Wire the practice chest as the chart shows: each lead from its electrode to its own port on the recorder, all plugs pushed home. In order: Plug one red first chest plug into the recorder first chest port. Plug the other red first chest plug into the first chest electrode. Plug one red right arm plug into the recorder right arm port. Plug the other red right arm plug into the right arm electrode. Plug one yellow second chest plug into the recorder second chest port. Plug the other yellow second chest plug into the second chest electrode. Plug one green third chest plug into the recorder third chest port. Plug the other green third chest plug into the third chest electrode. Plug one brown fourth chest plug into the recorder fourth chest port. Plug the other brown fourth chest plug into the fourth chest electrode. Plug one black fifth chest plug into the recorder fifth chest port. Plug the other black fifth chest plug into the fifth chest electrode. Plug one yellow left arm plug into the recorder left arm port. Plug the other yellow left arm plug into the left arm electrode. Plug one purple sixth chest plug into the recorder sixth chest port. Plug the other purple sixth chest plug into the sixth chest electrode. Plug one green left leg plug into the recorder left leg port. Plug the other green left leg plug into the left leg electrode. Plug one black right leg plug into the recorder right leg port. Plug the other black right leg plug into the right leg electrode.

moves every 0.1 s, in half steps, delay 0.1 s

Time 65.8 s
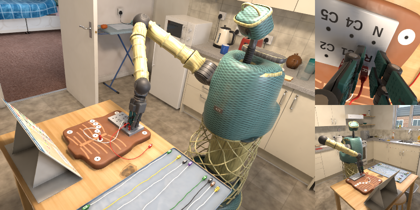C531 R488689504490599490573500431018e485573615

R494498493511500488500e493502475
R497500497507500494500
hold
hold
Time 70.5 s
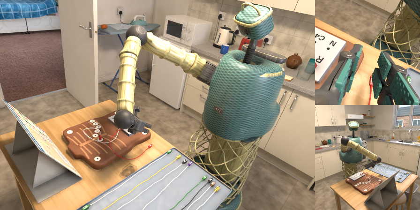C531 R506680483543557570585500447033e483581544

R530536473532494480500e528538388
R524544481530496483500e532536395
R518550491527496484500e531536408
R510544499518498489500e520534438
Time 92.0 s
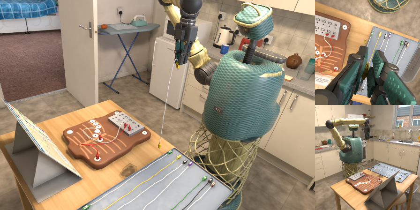C531 R534580485500600499573499431011e516532605

R482522539e467540537
R481520543e479532542
R485520542e487524541
R487526520e490516522
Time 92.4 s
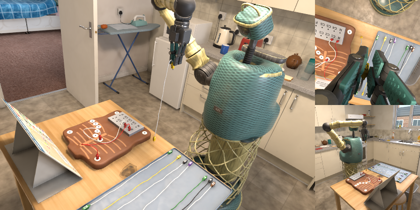C531 R530586495501600500573499431011e510539613

R488532495e489508499
R483542471e485506477
R476548453e482504459
R468546432e482500439
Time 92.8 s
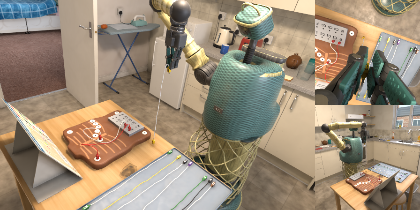C531 R526594490501600500573500431011e507541609

R461542417e482498424
R457540410497500503500e483502420
R453538411e484506423
R451536416495500504500e496496428
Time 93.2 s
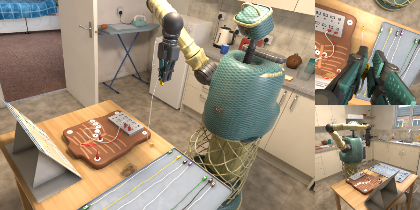C531 R518602474500600500573500431011e504541591

R447536418493500506500e499496432
R447536418492502507500e493504433
R445538418493500506500e489514432
R443538419493500506500e486518431
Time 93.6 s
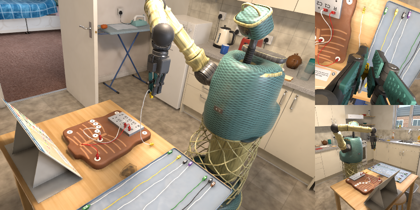C531 R507610456497600497572500431011e502542576

R446536422493500506500e487520435
R458528435493500506500e491516448
R470520455e496512464
R485508477497500503500e499506484
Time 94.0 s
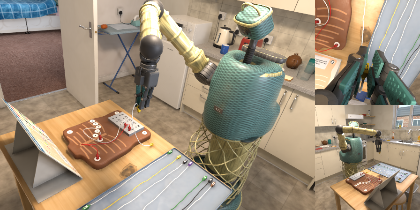C531 R496618440494600493572500431011e500546564

Re499502496
hold
hold
R497508511498500501500
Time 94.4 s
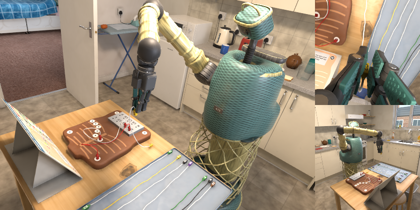C531 R495618440493599492573500431011e500546563

R491518528499500502500
R484534553497500503500
R479546571497500503500e479516571
R476554584497500503500e476524584
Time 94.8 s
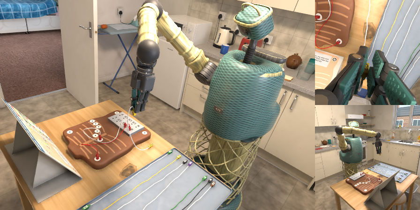C531 R492626450491599490573500431011e497548574

R476558588497500503500e479526587
R476558588497500503500e481528587
R475558586497500505500e483530586
R475560586497500505500e486532587
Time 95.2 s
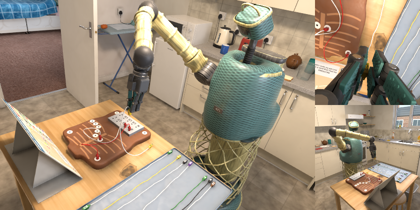C531 R486638469488598487573500431011e493554593

R476558588497500503500e488536589
R476558588497500503500e491542590
R475558586497500505500e493546590
R475560586497500505500e497550588
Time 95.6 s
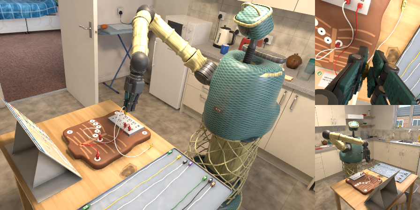C531 R481650485486598484573499431011e491563613

R476558584497500503500e498552588
R479558577497502503500e501556581
R481558570497502505500e503554574
R483556563497500505500e503556568
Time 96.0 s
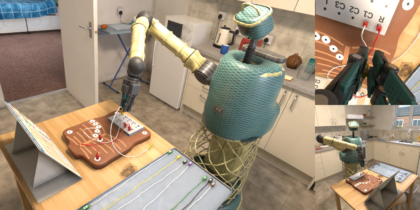C531 R476663503483597481572499431011e491576631

R485550556497500503500e505554561
R489538541499500502500e505542544
R493524525
R497510511501500502500
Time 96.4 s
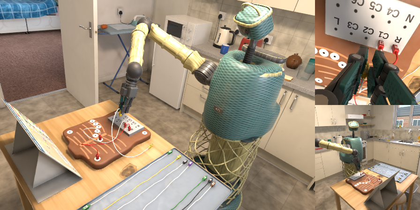C531 R473673514481596479573500431011e491585642

hold
hold
hold
hold
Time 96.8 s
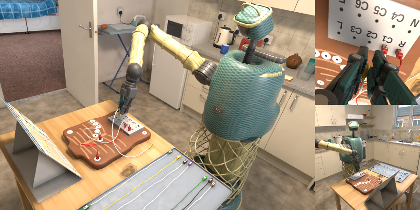C531 R472674515480596479572500431011e492585642

hold
hold
R501498498
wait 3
R503512503
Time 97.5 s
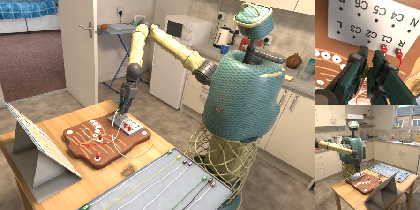C531 R472673515480596479572500431011e491585642

R506526507
R509540508
R509548510
R507544508
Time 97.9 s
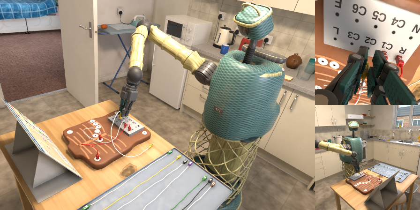C531 R474682516480596479573500431011e491588642

R504536505
R504528501e493514496
R504524499
R502524499
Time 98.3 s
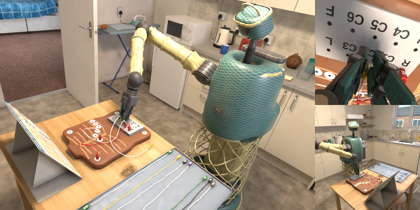C531 R474689517480596479573500431011e489590641

R500526500
R500528500
R500528500
R500520500
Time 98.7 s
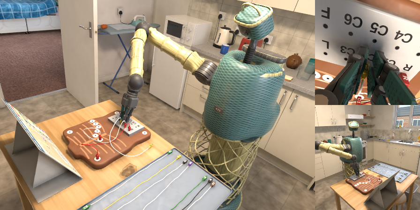C531 R474690517478595478572500431011e489591642

R500514500
R500506500
R500500500
R500498500
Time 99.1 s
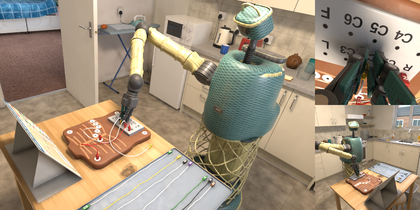C531 R474690517480596479573500431011e489591641

hold
hold
R500500500500500500510
R500500500500500500508
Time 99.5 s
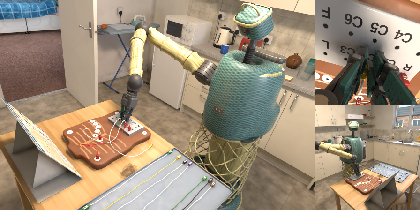C531 R474690517480596479573500431016e489590641

hold
hold
R502492499
R504482501
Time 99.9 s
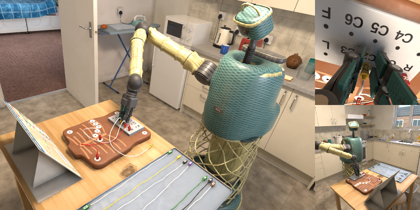C531 R474690517480596479573500431019e489590641

R506468500503500497500
R508452498507500494500e505480496
R508440493513498488500e503466482
R510438491520498482500e499452461
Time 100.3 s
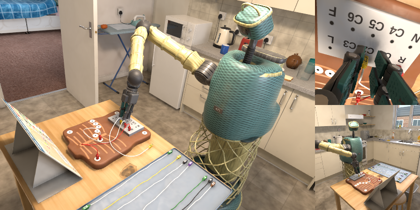C531 R476679517487598485573500432019e490586640

R514442483525498478500e495442439
R519450478528496475500
R525466472528496473503
R530488466528496473500
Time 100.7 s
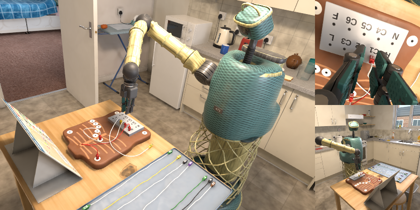C531 R481670512505600505575500433023e489574625

R533504463528496475503e477474392
R534512461528496475500e476484390
R536514460528496475500e480492387
R538514460528498475500e482498387
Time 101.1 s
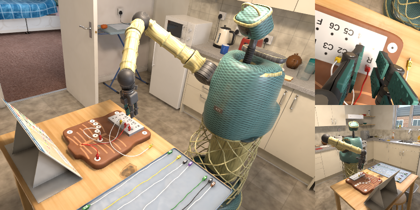C531 R487672505520595524576500435023e484569601

R538514460529498477503e484506388
R536516460529496477500e485514390
R536518458528496475500e487522391
R536518458528498475500e492526392
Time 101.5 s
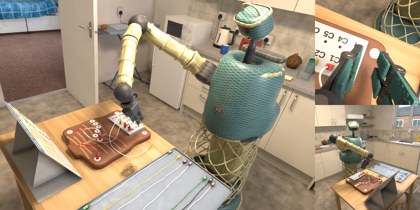C531 R495675496536582544578500437026e481572577

R536518460529498477504e495532395
R536518460529496477500e497538397
R538520458529496477500e500542398
R538522458529496477500e502548399
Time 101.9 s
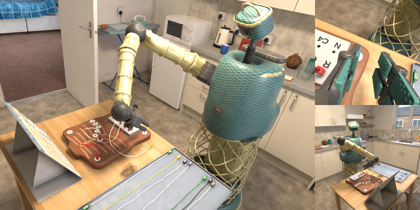C531 R503679487547564561579500439030e481580554

R534524461529496479503e504554405
R533526463529498479500
R530534473527498480500
R523544485524498481500
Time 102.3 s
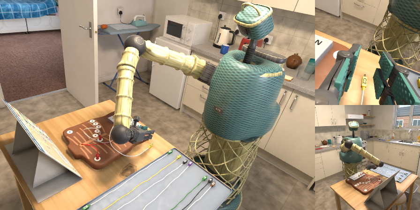C531 R511687479554538575581500441033e482592535

R513544496519500486500
R507536502514500490500e505538465
R505522503508500493500e507516475
Re505504488
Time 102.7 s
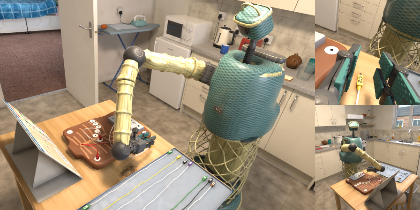C531 R512693479557527578581500441033e483601527

R500500500
hold
hold
hold
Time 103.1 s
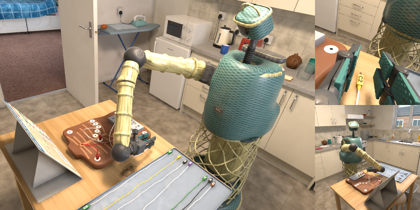C531 R512693479557527578581500441033e483600527

hold
R500500500501502502500
hold
R501500502500502500500
hold
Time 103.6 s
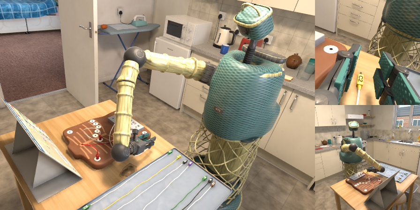C531 R512693479557528577580500440033e483600527

hold
hold
R502510499500496500495
R504520501500492500487
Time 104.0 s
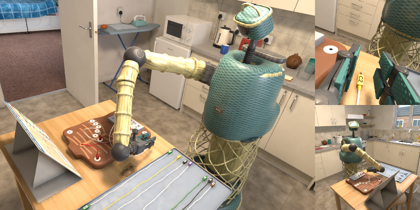C531 R512694479557528577581500441029e483601527

R506530500500490500500e514506469
R504536501500490500500e521500458
R505532503500492500500e517502466
R503526503e508506483
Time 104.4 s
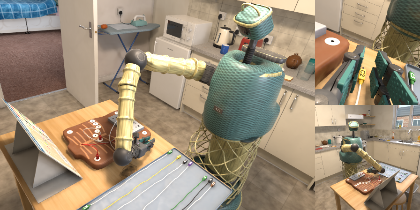C531 R513701479552527581584500446020e486602520

R501520502e501510496
R502514501e499508498
R502506499e498506501
R502504499498500501490
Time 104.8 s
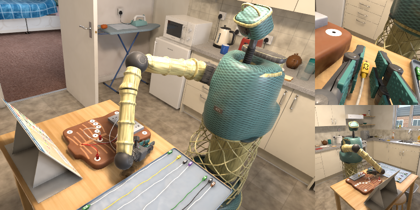C531 R513704480551527581585500447020e486604519

R502504499498500501490
R502504499500500500490
R502504499500500500488
hold
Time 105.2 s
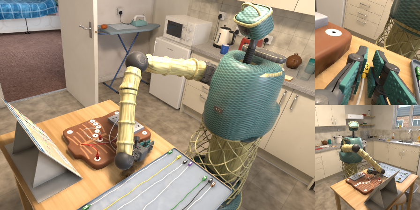C531 R513704480551527582585500447012e486604519

hold
hold
hold
R501492502497502503500
R501478502493502504500
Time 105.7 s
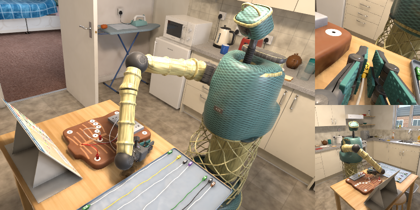C531 R513703480551528581584500447011e486603519

R497450503490502507500
R490428503484502511500
R483410505475504515500e499406569
R475400507470504519500e500398587
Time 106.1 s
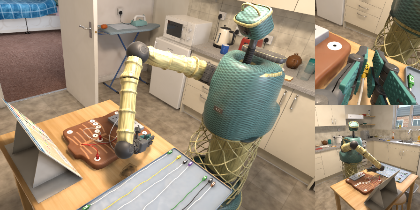C531 R512689481550542576584500445011e487587529

R469392509469506522500e508396593
R469394507469506522500e515402594
R465404508469504522500e515416596
R455418509471504521500e515430594
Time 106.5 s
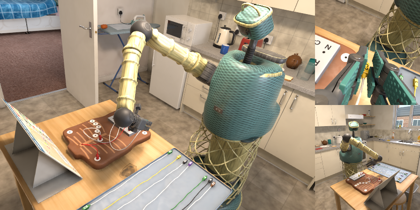C531 R503665483542569559581500442011e489566550

R438442510471506523500e509452587
R424466510469506523500
R413484509469504523500
R407494510470504525500
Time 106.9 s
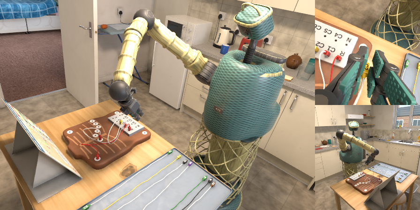C531 R489658485533585542579500439011e490559568

R407498510470504525500e496498574
R407498510470504525500e495504576
R407500510470504525500e496504572
R409500508469504528500e497506570
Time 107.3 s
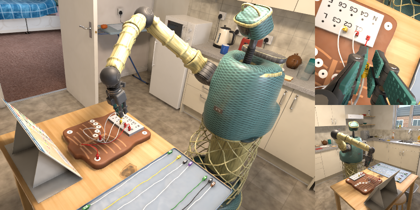C531 R468658487518596521577500436011e489559583

R412506507470504527500e497510568
R417518509470506527500
R430538510470506525500
R444558508472504525500
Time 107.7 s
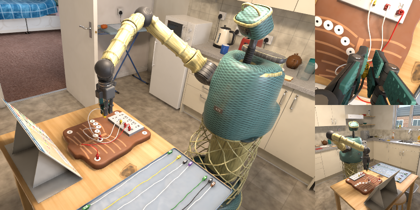C531 R449663489497600496574499433011e488562596

R454572507474504526500e489528543
R462572507476504524500e489528534
R474558505482504518500e492522523
R485540504489502512500e495514512
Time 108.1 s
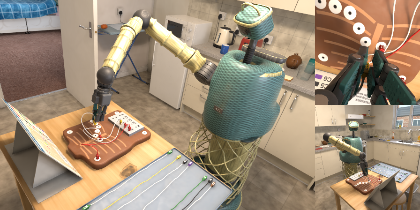C531 R441676490482597481572500431011e486567604

R494520500493500506500
hold
hold
hold
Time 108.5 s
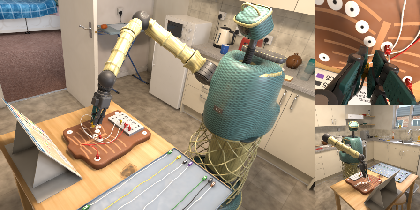C531 R441678490481596479572499431011e485568605

hold
R502500499
hold
R502502499
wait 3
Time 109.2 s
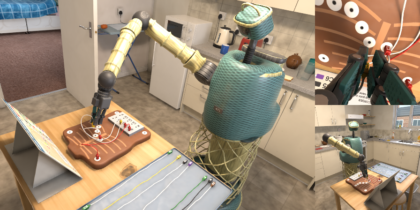C531 R441678490481596479572499431011e485568604

R503510503
R506524507
R509540508
R511548509e491512492
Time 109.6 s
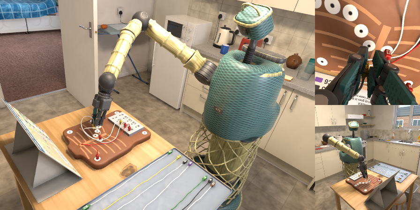C531 R442683492481596479572500431011e485569604

R510544507e491514492
R506534505e491512492
R502526501e493510490
R502524499e493510490
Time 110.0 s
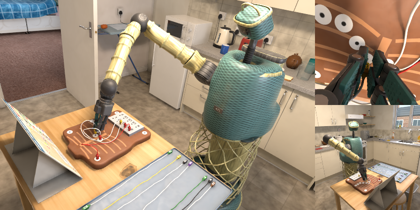C531 R443691493481596479572500431011e483572602

R502526499e493512492
R502526499e494510487
R500530500502500499500e492512488
R500528500
